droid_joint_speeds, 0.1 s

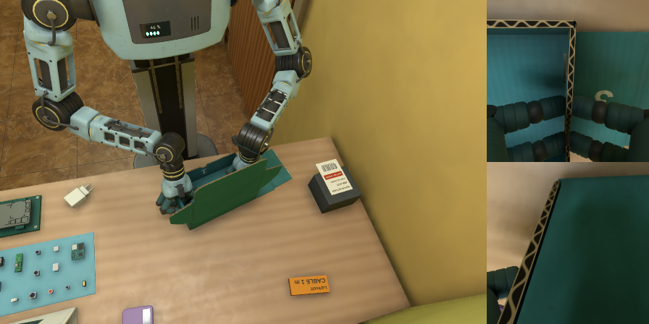R joints 6 22 -51 104 -6 -76 -39, 411 -95 15, 47 -6 -88, -6 99 -9, 7, tips 19 -11 105, 19 12 105, -19 12 104, -19 -9 106. L joints 18 30 -52 103 31 -90 -33, 374 129 24, 2 1 -100, -11 99 1, 0, tips 19 6 107, 19 -7 107, -19 -6 107, -19 6 107. Torso joints 757. Base. Camera 767 -147 915, -43 28 -86, 39 92 11

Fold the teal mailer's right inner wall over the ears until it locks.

[0.00, -0.02, -0.01, -0.11, -0.02, 0.09, 0.02, 0.85, 0.000, -0.012, 0.006, 0.000, 0.015, 0.008, 0.000, 0.021, 0.009, 0.000, -0.020, 0.010, 0.00, 0.00, 0.00, -0.01, 0.00, 0.00, 0.00, 1.00, 0.000, 0.000, 0.000, 0.000, 0.000, 0.000, 0.000, 0.000, 0.000, 0.000, 0.000, 0.000, 0.000, 0.000, 0.000, 0.00]
